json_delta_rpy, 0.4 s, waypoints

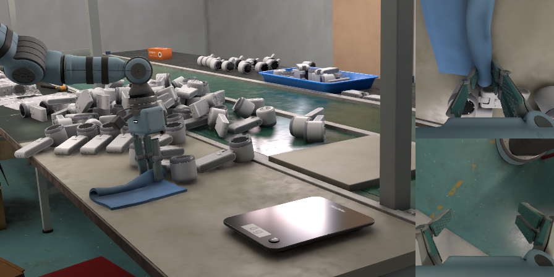R 429 -354 865, 0 0 -100, 0 100 0, 120. L 371 513 775, 9 -6 -99, -82 56 -11, 29. Camera 908 -738 1163, -30 93 -23, 95 29 -6

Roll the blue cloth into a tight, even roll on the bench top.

{"right": {"position": {"x": 0.1, "y": -0.1, "z": -0.1}}, "left": {"position": {"x": -2.5, "y": 0.1, "z": 0.8}, "rotation": {"roll": 6.4, "pitch": 7.4, "yaw": 0.5}, "grip": 0.08}}
